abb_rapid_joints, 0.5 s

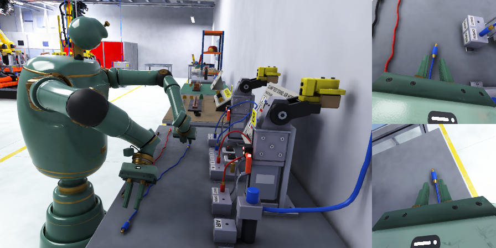R joints 104 47 -129 118 116 -128 38, 374 -379 53, -10 -69 -71, -99 15 0, 25. L joints 103 10 -128 85 120 -118 16, 510 211 53, 10 71 -70, 99 -15 -1, 25. Torso joints 323. Base. Camera 559 -1049 494, -4 96 -27, 100 5 3
T_ROB_R: MoveAbsJ [104.1,47.3,-128.9,117.8,116.1,-127.8,37.8], vmax, fine, tool0;
T_ROB_R: g_MoveTo 24.6;
T_ROB_L: MoveAbsJ [103.0,10.4,-127.8,84.8,119.9,-117.7,15.6], vmax, fine, tool0;
T_ROB_L: g_MoveTo 25.4;
Set_torso [322.7];
Set_base [0.0,0.0,0.0];

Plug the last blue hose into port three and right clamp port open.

T_ROB_R: MoveAbsJ [96.5,53.4,-127.0,114.9,103.9,-124.4,31.1], vmax, fine, tool0;
T_ROB_L: MoveAbsJ [96.6,17.4,-125.5,84.8,108.2,-115.7,11.8], vmax, fine, tool0;
